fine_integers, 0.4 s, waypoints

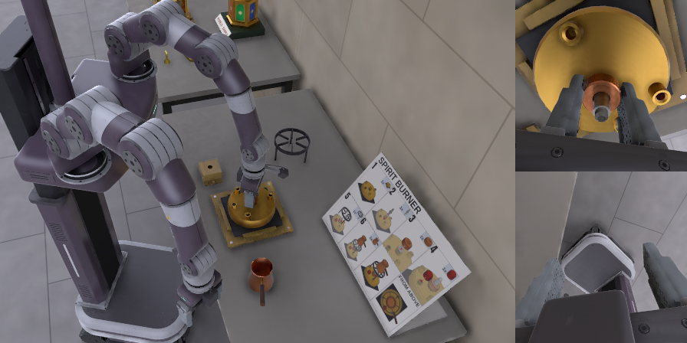R 381 -381 138, 0 0 -100, -55 -84 0, 86. L 443 22 81, 0 0 -100, -14 -99 0, 37. Base. Camera 546 -894 1222, -7 67 -74, 99 15 5
38092,-38069,13801,30092,-8949,1,8583,44287,2153,8124,-31311,2236,34,3700,0,0,0

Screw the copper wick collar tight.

38092,-38066,13804,30082,-8944,18,8583,44304,2205,8176,-31287,2396,46,5199,13,-23,-5
